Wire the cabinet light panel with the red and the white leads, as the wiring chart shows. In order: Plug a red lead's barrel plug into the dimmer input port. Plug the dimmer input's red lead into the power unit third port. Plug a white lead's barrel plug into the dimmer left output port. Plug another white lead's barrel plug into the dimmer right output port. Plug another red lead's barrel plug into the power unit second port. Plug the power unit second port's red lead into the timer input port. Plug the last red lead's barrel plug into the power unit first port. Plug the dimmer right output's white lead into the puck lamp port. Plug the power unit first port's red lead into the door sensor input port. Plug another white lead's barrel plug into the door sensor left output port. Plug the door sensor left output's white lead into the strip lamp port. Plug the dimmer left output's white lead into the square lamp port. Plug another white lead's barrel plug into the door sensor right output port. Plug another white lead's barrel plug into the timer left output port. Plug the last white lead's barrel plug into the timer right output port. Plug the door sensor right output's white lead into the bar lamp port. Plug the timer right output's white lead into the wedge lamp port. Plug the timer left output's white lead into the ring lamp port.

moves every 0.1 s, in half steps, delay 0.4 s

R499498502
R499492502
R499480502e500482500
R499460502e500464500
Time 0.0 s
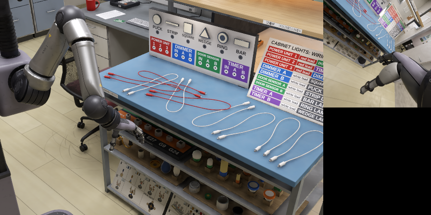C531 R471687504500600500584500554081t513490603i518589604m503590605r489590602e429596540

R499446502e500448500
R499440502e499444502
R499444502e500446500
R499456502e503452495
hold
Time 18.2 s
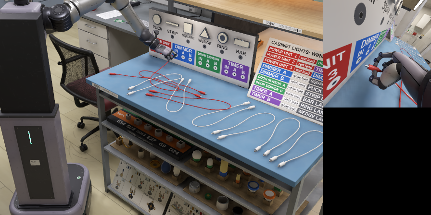C531 R513719741538588527577486437002t515528590i522546591m506538552r492537546e434626728

Rt503509496i499491494
hold
hold
hold
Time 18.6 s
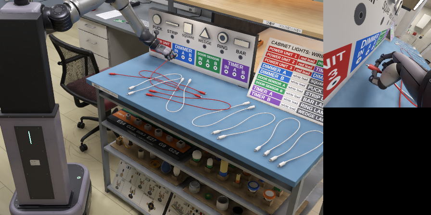C531 R513719741538588527577486437002t516528590i518547591m506537553r492537547e434626728

hold
hold
hold
R505502512501506499500
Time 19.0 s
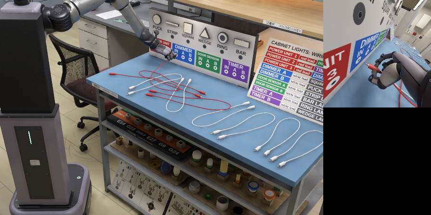C531 R513719741538588527577486437002t516528590i519547591m506537553r492537547e433626728

R512506522503512497500
R516506526503512497500
R513502520
R511500515501502499500
R507498510503500497500
R504494507506498495500
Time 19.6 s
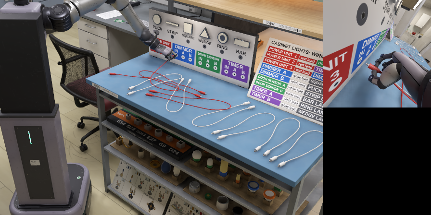C531 R514720742539588527575486435002t516528590i519547591m506537553r492537547e434628728

R500490508506498495500
R498490507t503510496i499489493
Rt503512495i499487492
Rt504515493i501486490
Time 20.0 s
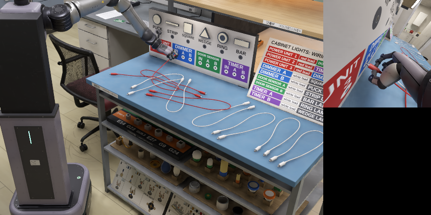C531 R516720745541587527573486433002t517528590i519547591m506537553r492537547e435631727

Rt504517491
Rt504519490i503485489
Rt504520488i504484488
R501496501503496497500
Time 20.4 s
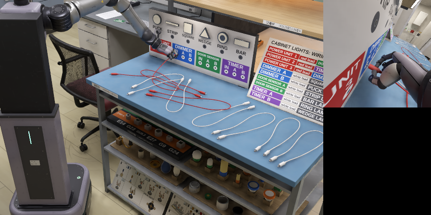C531 R516719746543586529573486433002t516528590i516547591m506537553r492537547e435630728

R503498506504490496500i504483488
R505498509506488495500t504520489
R507498513507490493500
R506496516507494493500e493510510
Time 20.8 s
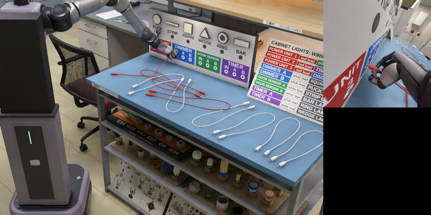C531 R516719746543586529573486433002t517528590i516546591m506537553r492537547e434630728

R506496519e495510507
R506496521e497510506
R509496524
R509496524
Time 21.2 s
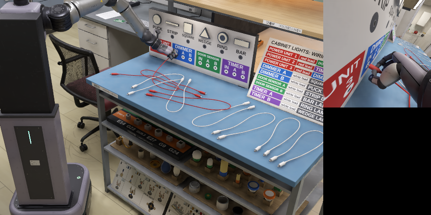C531 R517719747543584534576486437001t517528589i516547591m506537553r492537547e434631729

R506498521
R503496519t501519489i504482486
R502498514
R500498508
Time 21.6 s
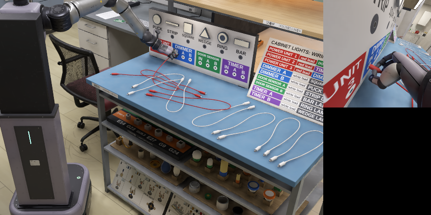C531 R518719748544582536576486437001t516529589i515547592m506537553r492537547e433632730

R496498504
R493498501
R493498501
hold
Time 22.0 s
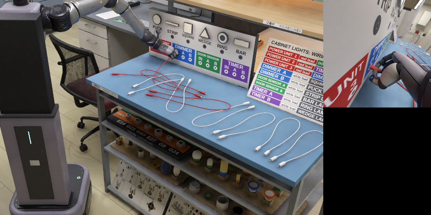C531 R518719748545582536576486437001t514529589i515548592m506537553r492537547e433633730

R494498503
hold
hold
R497498500
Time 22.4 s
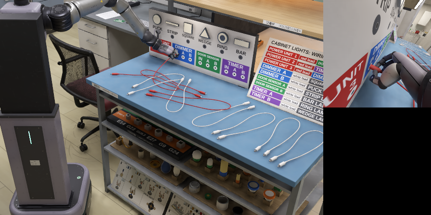C531 R518719748545582536577486437000t514529589i516548592m506537553r492537547e433632730

hold
hold
hold
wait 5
Rt502510495i502489494
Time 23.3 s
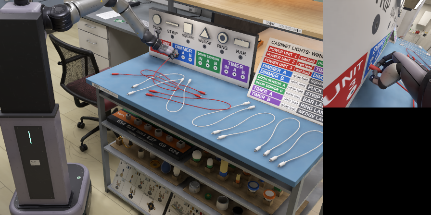C531 R518719748544582536577486437000t515529589i516548592m506537553r492537547e433632730

Rt499500500i500499500
Rt500498500i500501500
Rt500497500i500502500
Rt500496500i500503499
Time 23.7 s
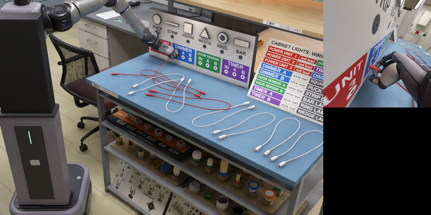C531 R518719748544582536577486437001t515529589i516548592m506537553r492537547e433632730

Rt499493500i499507499m500499502r500499502
R499498499t499495501i499508499m500500505r500499504
Rt500498501i499505500m500500505r500499504
Rt500500501m500500505r500499505
Rm500500505r500499504
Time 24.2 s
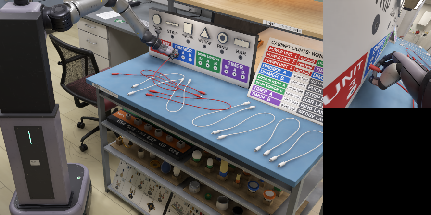C531 R518719748544582536577486437005t515526589i515551592m506537553r492537547e433632730

R487492495m500499503r500499505
R468482492m500499503r500499505
R440472485m499500503r500499503
R412464481500498500500m500500502r500500501
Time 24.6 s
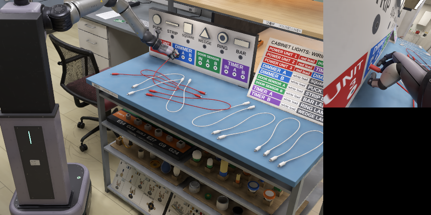C531 R518719748544582536577486437013t514522590i514557592m506537558r492535551e433632730

R395462471500484500500m500501501r500500499
R385466470499464501500
R384474468498444504500
R384482474498432507500
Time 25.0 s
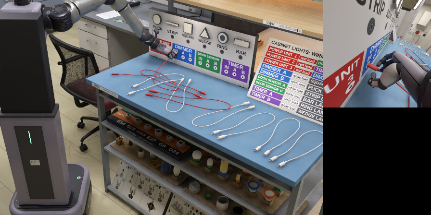C531 R514717747544582536577486437012t514522591i514557592m505536562r492534557e431628731

R384490477500426508500
R386494480500422508500
R392498480500422508500
R398500480498422507500
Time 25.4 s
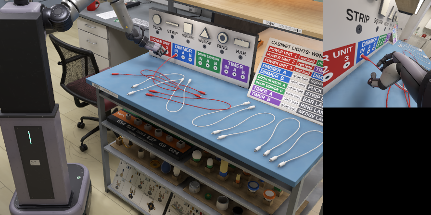C531 R497712742538583541585485450013t514522591i514557592m505537563r492534556e428614727

R405502479495422507500
R410504479494422505500
R416504479494422503500
R420506478494422503500
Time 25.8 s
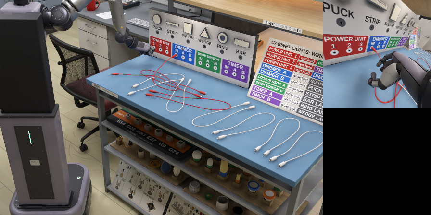C531 R478710739515584552599489490013t514522591i514557592m505537563r492534556e433606715

R425508477494422503500
R429512476494422503500
R435514476493422501500
R440516473493422501500
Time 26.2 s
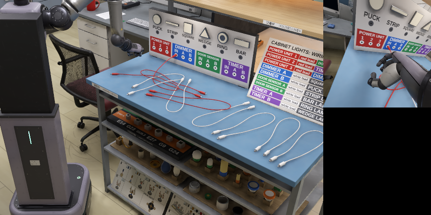C531 R462711736490586550594492532013t514522591i514557592m505537563r492534556e435604709

R447516472492422500500
R456518467492422500500e509522510
R466520466493424498500
R480522464494430500500
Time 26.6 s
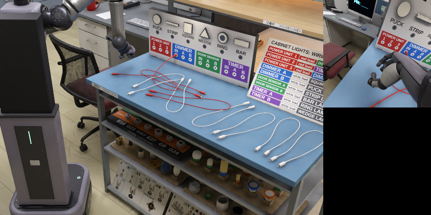C531 R450713732469587538572495570013t514522591i514557592m505537563r492534556e436606709

R495522462496442498500
R509522459496456498500
R519520461499472499500
R521516470
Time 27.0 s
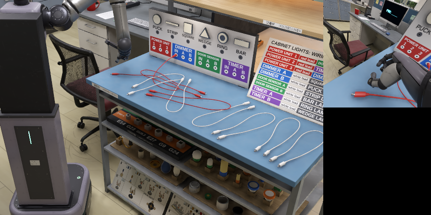C531 R442716726457588518535498594013t514522591i514557592m505537563r492534556e438609711

R518510478500494500500
hold
hold
hold
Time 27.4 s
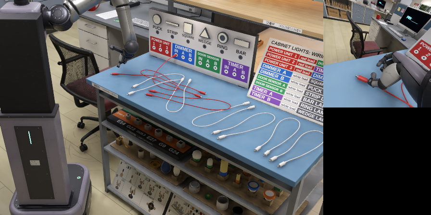C531 R442720719455589504508500600013t514522591i514557592m505537563r492534556e440614712

hold
hold
hold
R499500501
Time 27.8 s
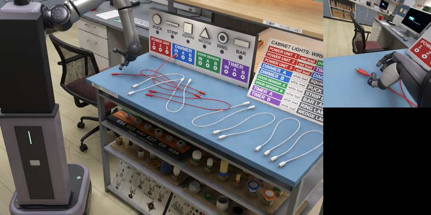C531 R445721717454589503505500600013t514522591i514557592m505537563r492534556e442617711

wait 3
R487508501499494499500
R474518502499490499500
R463534501500486500500
R460542501500486500500
R469546501
R479542500
R487532501
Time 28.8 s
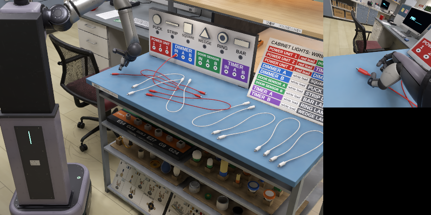C531 R444723717455589501503500600013t514522591i514557592m505537563r492534556e442617711

R493520501t500504500i500496500e511516485
R497510500t500505500i500495500
hold
Ri500495500
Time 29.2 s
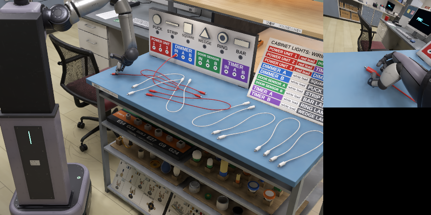C531 R439730717455589498497500600013t514522591i514557592m505537563r492534556e444622709

Ri501495500
Rt500501500i501495500
Rt500502500i501495500
Rt500502498i500496498m500500499
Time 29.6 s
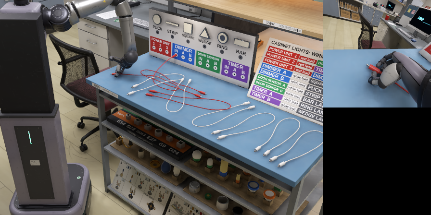C531 R438732717455589498497500600007t515526591i515553592m505537563r492534556e446624708

Rt501510494i502490493m500500497r500500498
Rt502518489i504484487
R497498500t502515492i503487491m500500497r500500497
R500488503t501511495i501490495m500500497
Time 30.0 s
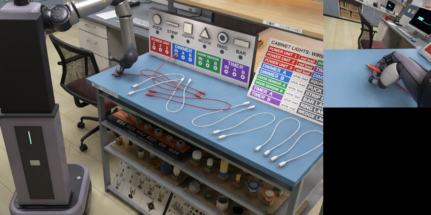C531 R438732717455589498497500600004t515527591i516549592m505537563r492534556e446624708

R503478506t501508497i501492497r500500498
R511462512500504500500m500500497r500500498
R519452515500510500500t502509496i500491496r500500498
R525452515503526500500
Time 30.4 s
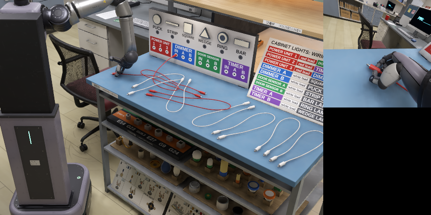C531 R438733717455589498497500600001t515528589i516547590m506537560r492534554e446624707

R528458515503544500500m500500498r500500498
R530464515504558499500
R533468516504568499500e494468484
R535472517504574499500i502491495m500500498r500501498e495470480
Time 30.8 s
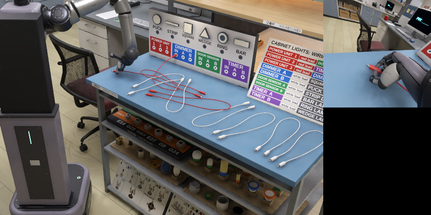C531 R440728718455589499498500600002t514528590i515548591m506537557r492534551e443620710

R535476517504576499500
R536480516504576496500
R536482516504576496500
R535484517504576496500m500501499r500501499
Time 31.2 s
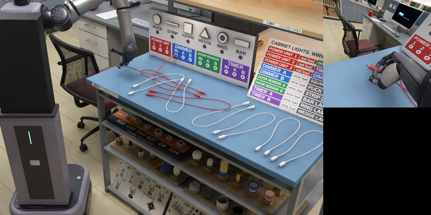C531 R445721721457589513526498596002t515528590i515547592m506537555r492534549e441615709

R536484519503576497500
R536488519502576496500
R537488520502576496500
R537490520500578494500t502510496i501490494
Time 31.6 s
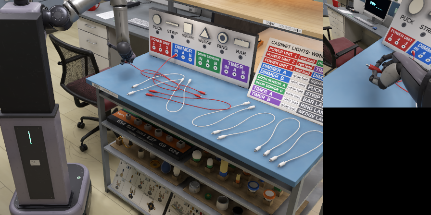C531 R451718725468589532564496576002t515528590i517548592m506537553r492535548e440611707

R537492523500578494500t502509496
R540494523500578494500t502511495i500489493
R541494524500576494500t503514493i497488492
R546494526500576494500t504516491i498486490
